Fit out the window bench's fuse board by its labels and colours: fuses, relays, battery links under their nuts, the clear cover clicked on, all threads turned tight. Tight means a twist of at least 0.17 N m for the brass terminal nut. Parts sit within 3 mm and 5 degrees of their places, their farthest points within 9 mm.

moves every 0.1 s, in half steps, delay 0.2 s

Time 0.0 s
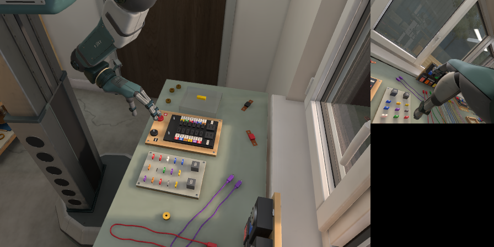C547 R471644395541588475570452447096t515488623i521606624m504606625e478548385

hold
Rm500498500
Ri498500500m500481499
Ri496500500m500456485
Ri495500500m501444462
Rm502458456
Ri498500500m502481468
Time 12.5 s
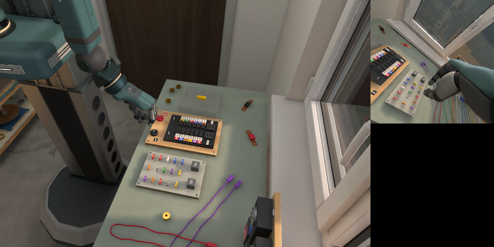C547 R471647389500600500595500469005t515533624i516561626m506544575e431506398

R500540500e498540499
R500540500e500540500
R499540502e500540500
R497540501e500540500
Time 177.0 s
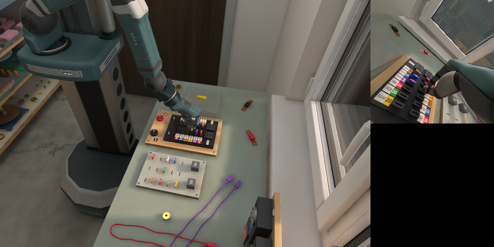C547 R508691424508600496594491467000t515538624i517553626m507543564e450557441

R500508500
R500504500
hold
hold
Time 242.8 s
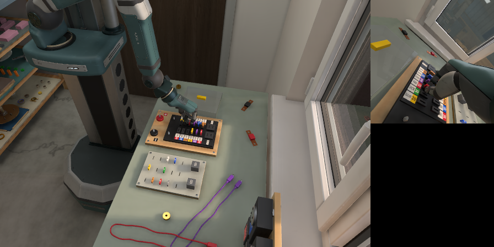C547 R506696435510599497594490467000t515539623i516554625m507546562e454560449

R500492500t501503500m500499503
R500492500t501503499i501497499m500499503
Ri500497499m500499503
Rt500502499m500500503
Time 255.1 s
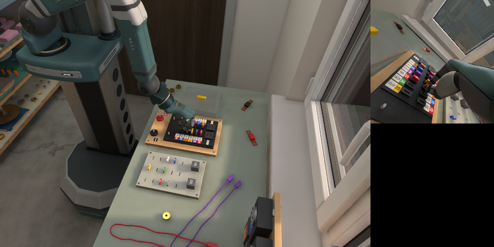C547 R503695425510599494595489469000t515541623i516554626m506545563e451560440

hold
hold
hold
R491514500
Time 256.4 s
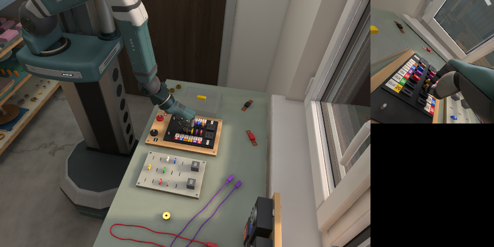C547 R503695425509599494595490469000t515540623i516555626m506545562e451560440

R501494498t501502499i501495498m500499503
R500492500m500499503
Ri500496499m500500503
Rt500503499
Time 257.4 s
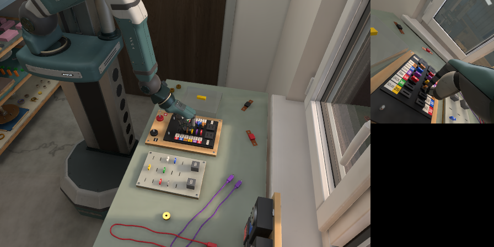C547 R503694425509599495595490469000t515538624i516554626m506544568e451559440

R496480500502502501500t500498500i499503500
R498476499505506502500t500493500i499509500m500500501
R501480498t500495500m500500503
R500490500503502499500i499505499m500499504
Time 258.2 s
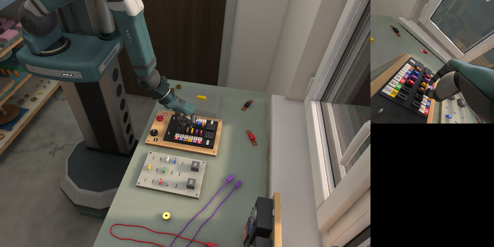C547 R503689425508600497594491466004t515533624i515561625m506543573e448554441

B503500500
B513500500
B527500500
B540500500
B550500500
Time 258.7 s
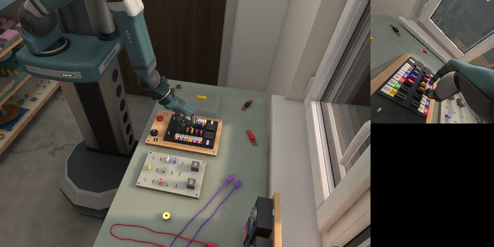C547 R503689424508600497594491466004t515533624i515562625m506543574e448554439

B558500501
B561500501
B561500500
B558500500
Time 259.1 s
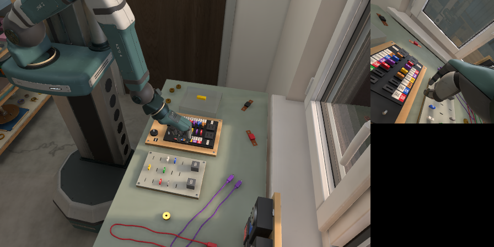C547 R498689404508600497594491466004t515533624i515562625m506543574e443554419

R499500502 B551500501
B541500501
B529500500
B515500500
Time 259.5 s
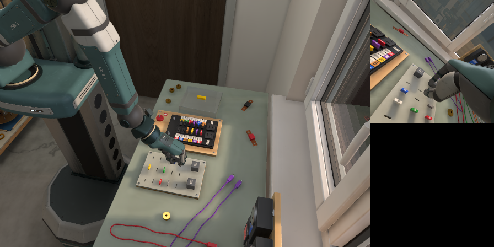C547 R493689379508600497594491467004t515533624i515562625m506543574e438554395

hold
hold
hold
hold
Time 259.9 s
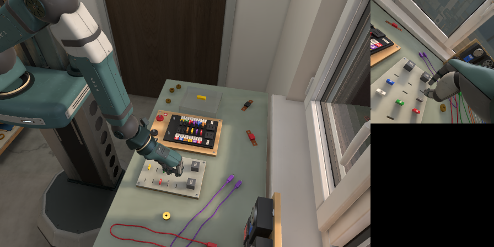C547 R491689372508600497594491467004t515533624i515562625m506543574e436554387

hold
hold
R492504509500498500500
R482508521500496500500
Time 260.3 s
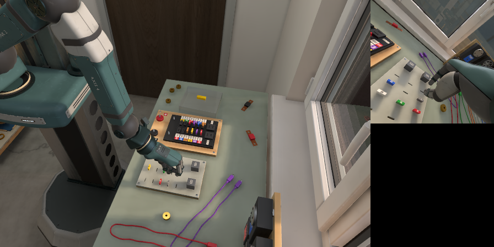C547 R491689372508600497594491467004t515533624i515562625m506543574e436554387

R467516540500494500500
R458524551500492500500
R466536542500494500500
R481544524500496500500
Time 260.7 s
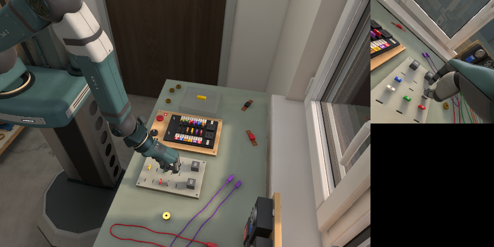C547 R487691376508600497595491469004t515533624i515562625m506543574e437555389

R493538510
R498526504
R499512502
R499504502
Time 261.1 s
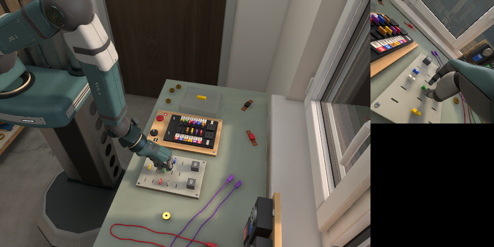C547 R482699382508600497596491472004t515533624i515562625m506543574e441561390

hold
hold
Rt500504500i501496500
R502498501
hold
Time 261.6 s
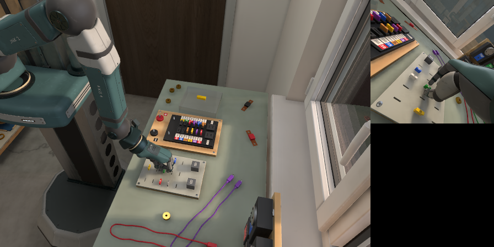C547 R482701382508600497596491472004t515533624i515562625m506543574e442563390

Rt500503500i500496500
Rt500503500
Rt500503500i500496500
Rt499500500
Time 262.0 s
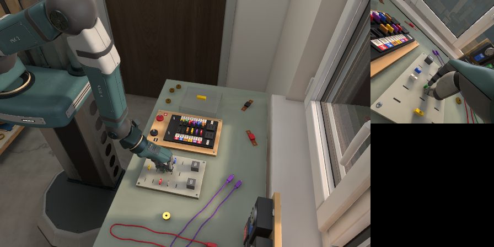C547 R483700383508600498596491473000t515537624i516557625m506543574e442563390

Rt500502499i501497499m500500499
Rt500506498i501494498m500500497
Rt501510497i501492497
Rt501509497m500500497
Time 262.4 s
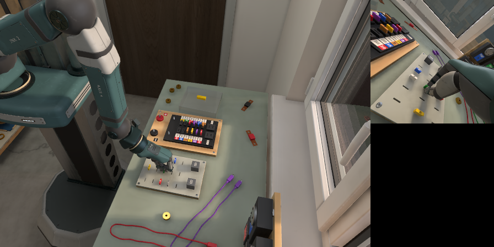C547 R483700383508600498596491473000t515537624i516555625m506543574e442563390

R500494500t501509497i501492497m500500497
R500484500m500500497
R500468500m500500497
R502456496m500500497
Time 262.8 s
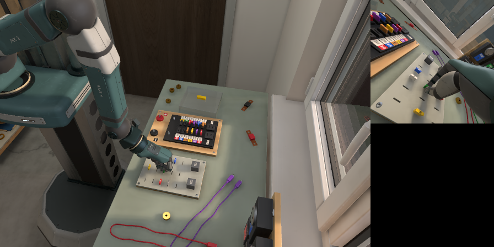C547 R483700383508600498596491473000t515539624i516554625m507543570e442562390

R513456480500504500500
R525466463500508500500m500500497
R525480463
R517490470500504500500m500500497
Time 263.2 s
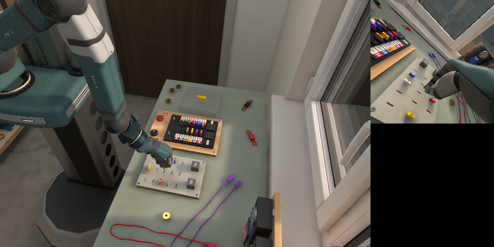C547 R484692381508600497595491471000t515539624i516554625m507544567e438555391

R506496485
R502498495500502500500
Rm500501499
hold
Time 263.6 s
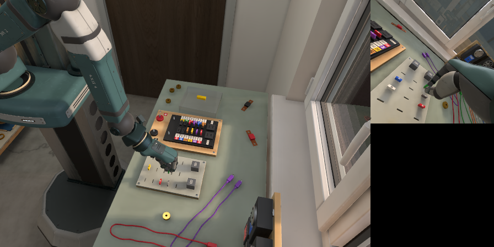C547 R488689375508600497594491468000t515539624i516554625m507544564e436553389

B499500500
B493500500
B482500500
B469500500
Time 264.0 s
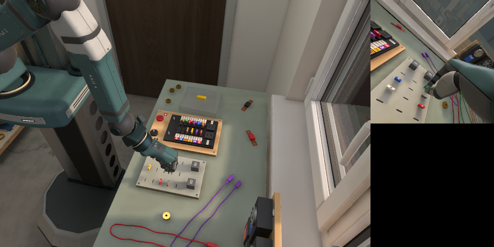C547 R488689375508600497594491468000t515539624i516554625m507545563e436553389

B457500501
B447500501
B441500500
B437500500
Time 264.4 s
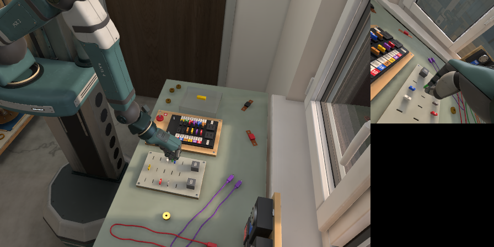C547 R491689389508600497594491468000t515539624i516554625m507545563e439553400

B436500500
B438500501
B443500501
B450500501
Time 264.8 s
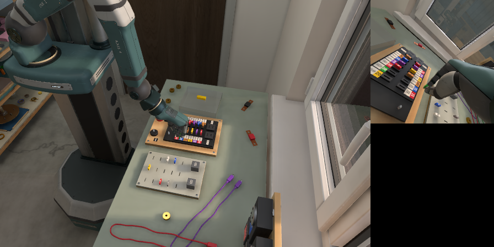C547 R497689416508600497594491468000t515539624i516554625m507545563e444553426

B460500500
B472500500
B485500500
hold
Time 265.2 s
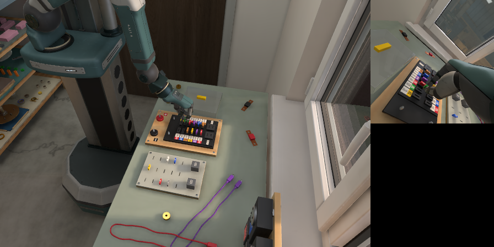C547 R501689436508600497594491468000t515539624i516554625m507545563e449553448

hold
hold
hold
hold
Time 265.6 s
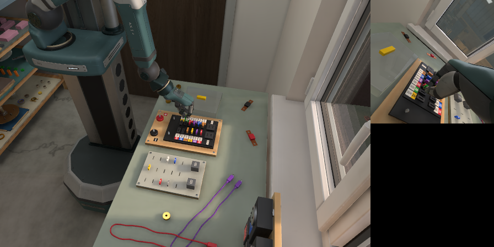C547 R502689438508600497594491468000t515539624i516554625m507545563e450553451

hold
R500506496498500499500
R497514492496498498500
R497516492496498498500
R498514495
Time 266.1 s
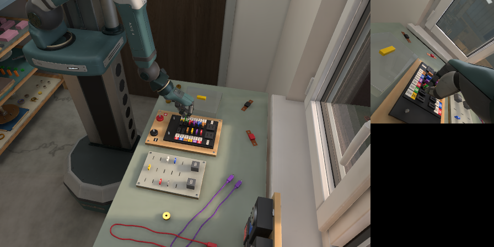C547 R502690438508600497594491468000t515539624i516554625m507545563e450554451

R499510497499500497500
hold
hold
hold
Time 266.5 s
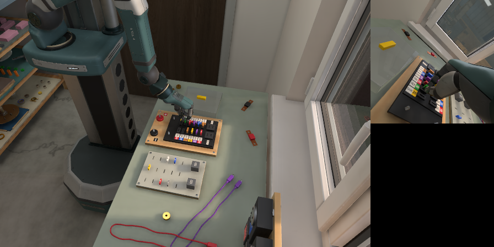C547 R501693436510599495594489469000t515539624i516554625m507545563e452557450

R497500501
R497502501
R497504501
R500506500
hold
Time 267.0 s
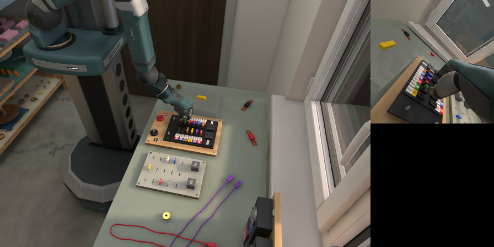C547 R501693436510599495594489469000t515539624i516554625m507545563e452557450

Rt502508497
hold
hold
R497506501t502514495i502487495
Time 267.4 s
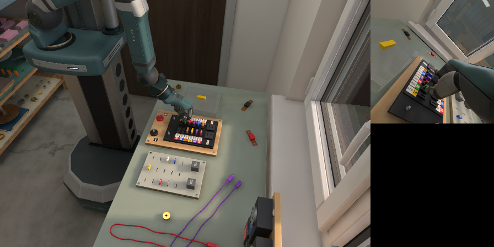C547 R501693436510599495594489469000t515539624i516554625m507545563e452558450

R495508502t503521492i504480491
Rt503521491
Ri504479490
hold
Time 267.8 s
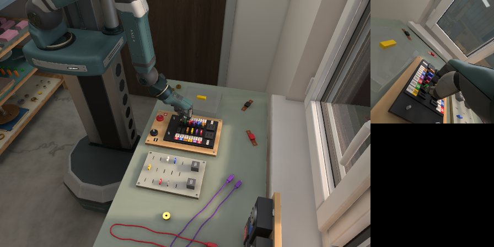C547 R501694436510599495594489469000t516540623i516554625m507545563e452558450

hold
R496508500t505529485i506470483
R496510500t505532483i507467480
R493512501t505532482i507466479
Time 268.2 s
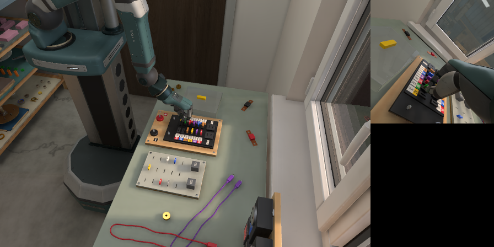C547 R501694436510599495594488469000t516541623i517554625m507545563e452558450

R493514501
R493516501
R493518501
R492518503
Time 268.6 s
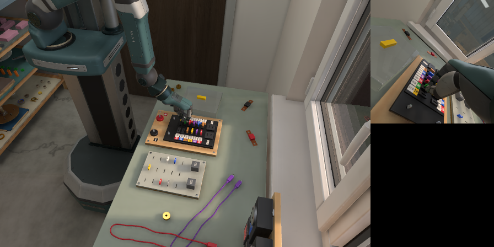C547 R501694436511599494594488469000t516542623i516554625m507545563e453559450

R490518502
hold
hold
hold
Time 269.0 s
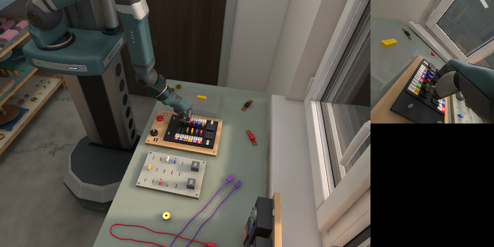C547 R501695437511599494594487469000t515542622i516555625m507545563e453559449

R493518501t505534480i508462476
R491520500i508462475
Rt506534479
hold
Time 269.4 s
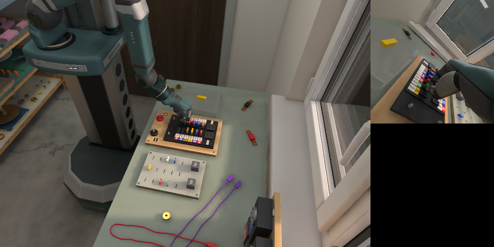C547 R501695437511599494594487469000t515543622i516555625m507545563e453559449

hold
R490520502t506535479i509460474
R492520503t506535478i509459472
hold
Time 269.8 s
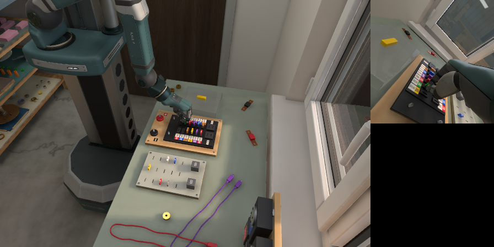C547 R500695436511599494594487469000t515544622i517556625m507545563e453560449

hold
R496508500t506532481i509460475
R500502500t505526486i507466481m500501499
R500502500t504520491i506472487m500501498
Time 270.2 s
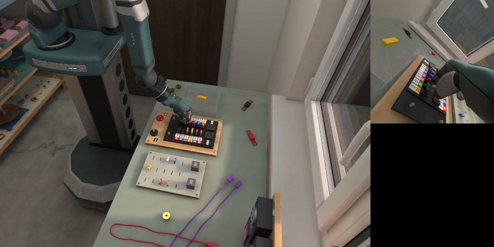C547 R500696437512599494594487469000t514545622i516557626m507545563e454560449

Rt503514494i504480491
R500502500t502507498i502487496
R501502498t502505499i502490497
R503500499t501503499i501492497m500500501
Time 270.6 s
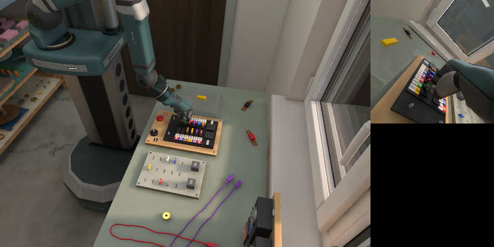C547 R501696437511599495594488469000t514543622i516556626m507546561e453560449

R503496499t501503499i501494498m500499502
R503494499t501502499i501496498
R503492499i501496499m500499503
Rt500502499i500497499m500499503
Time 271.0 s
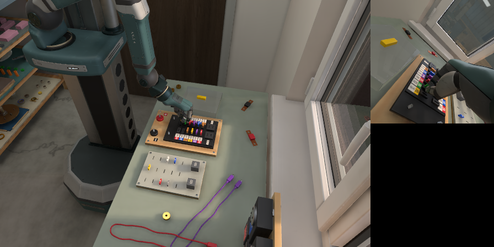C547 R501695436510599495594489469000t515540624i516556625m507545562e453559450

R500494500m500499504
Ri500499500
Rm500500503
Rt501502500m500500501
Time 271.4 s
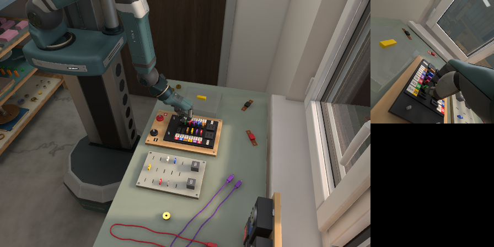C547 R501694436510599495594489469000t515539624i516555625m507544566e453558450

R498492499t500501500m500500499
R497484501501500503500t500498500i500501499
R497478501503502503500t500494500i499505500m500500499
R500478500505504502500i499506500m500500502
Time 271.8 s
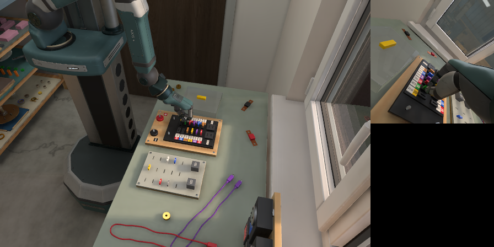C547 R501693436510599495594489469000t515540623i516554625m507544568e452557450

R500486500t500495501i499506501m500501504
R500494500
Rm499501503
R500500500500500500500
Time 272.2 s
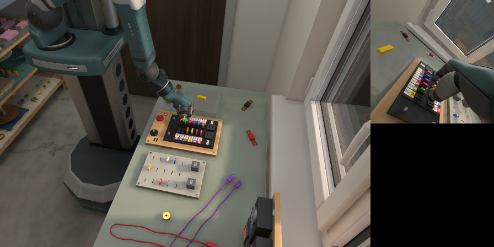C547 R501689437508600497594491467002t515534624i516559625m507544569e450553451

Rt501499500m500500502 B501500500
B508500500
B520500500
Rm500499501 B534500500
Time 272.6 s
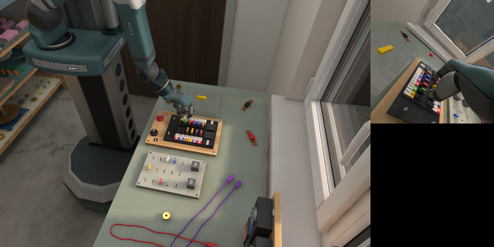C547 R501689436508600497594491467005t515533624i515561626m506545572e449553451

B547500500
R499500497m500499501 B555500500
Rm500500501 B560500500
B560500500
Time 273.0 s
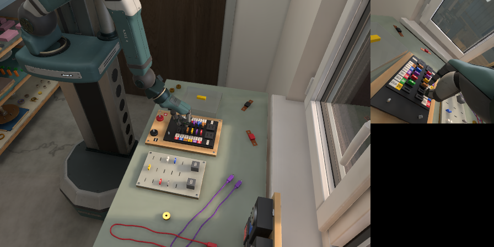C547 R498689424508600497594491467005t515532624i515561626m507544573e447553438

B557500500
B549500500
B539500500
B526500500
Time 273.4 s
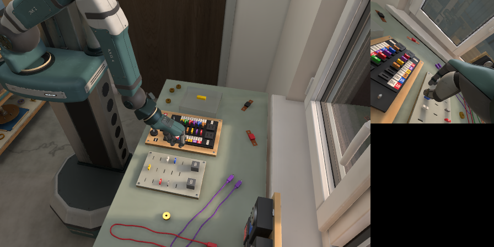C547 R493689398508600497594491467005t515532624i515561626m507544574e441553413

B512500500
hold
hold
hold
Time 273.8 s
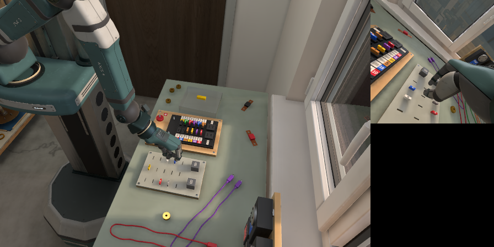C547 R490689386508600497594491467005t515532624i515561626m507544574e439553401

hold
hold
hold
R501504507500498500500
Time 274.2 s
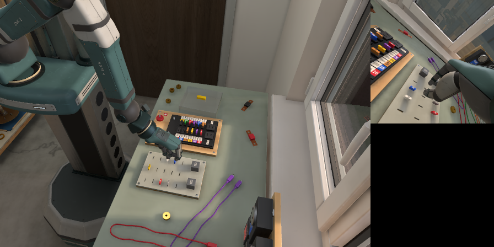C547 R490689387508600497594491467005t515532624i515561626m507544574e439553401

R504512515500496500500
R507524525500494500500
R509534530500494500500
R506538522500496500500
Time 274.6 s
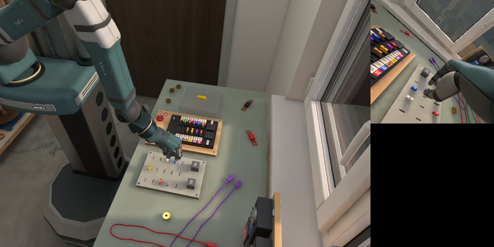C547 R491691389508600497595491469005t515532624i515561626m507544574e441556402

R502538510500498500500
R501530503
R500520500
R500508500
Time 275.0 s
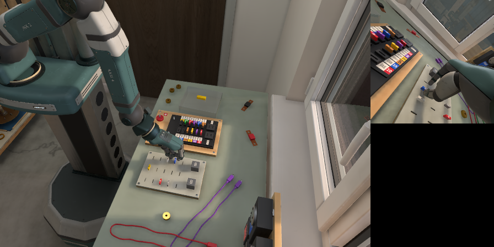C547 R492698393508600498595492471005t515532624i515561626m507544574e444561403

hold
hold
Rt500505500i501494500
R501498503
Ri501494500
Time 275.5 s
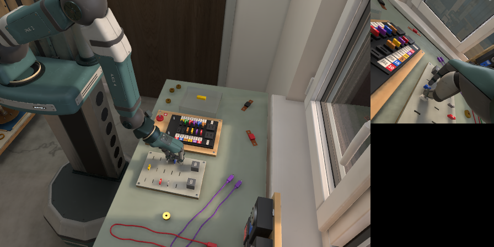C547 R492701393508600498595492471005t515532624i515561626m507544574e445564403

Rt500504500i501494499
Rt500504500i501495499
Rt500501499i500498499
Rt500504498i500495498m500500499
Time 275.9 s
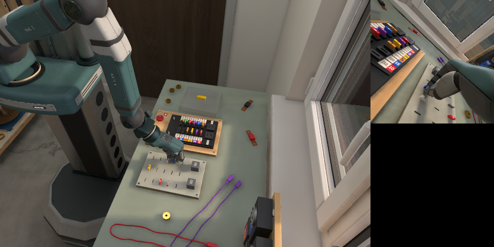C547 R492700393508600498595492471000t515537624i516555626m507544574e445563403

Rt501508497i501491497m500500497
Rt501510497i502490497
Rm500500497
Rm500500497
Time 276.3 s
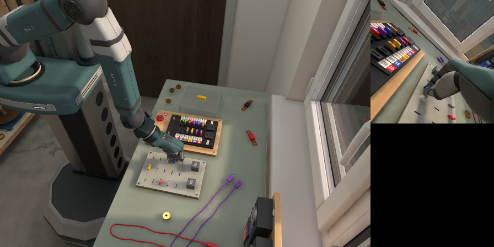C547 R492700393508600498595492471000t515537624i516553625m507544573e445563403

R500494500m500500497
R500486500m500500497
R500474500
R499462497m500500497
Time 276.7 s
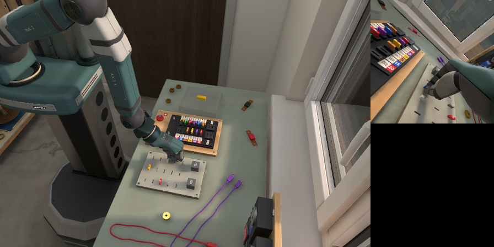C547 R492700393508600498595492471000t516538624i517553626m507544569e445563403

R496456483500504500500
R491460470500508500500
R490474467500508500500m500500497
R492488474
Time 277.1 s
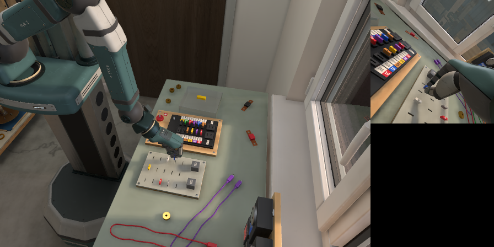C547 R492692391508600498595491470000t516538624i517553626m507544566e440555402

R495496487500502500500
R498500495500502500500
hold
hold
